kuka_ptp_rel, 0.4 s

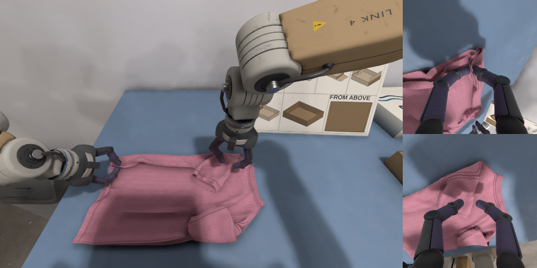R joints 127 1 -118 97 -58 25 -60, 395 -73 857, 6 1 -100, -40 -92 -4, 22, tips 0 -20 146, 0 19 147. L joints 111 55 -113 139 -58 -30 -16, 402 244 824, 53 -21 -82, 84 -1 54, 0, tips 0 10 145, 0 -6 144. Torso joints 373. Base. Head 0 45. Camera 117 2 1244, 70 0 -71, 0 -100 0

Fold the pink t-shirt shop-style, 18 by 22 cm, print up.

R: PTP_REL {A1 0.31, A2 -2.59, A3 -4.80, A4 -6.17, A5 2.79, A6 6.52, A7 -14.75}
R: GRIP(26.5)
R: SET_thumb({thumb_x 0.0, thumb_y -1.0, thumb_z 0.0})
R: SET_index({index_x 0.0, index_y 0.9, index_z 0.0})
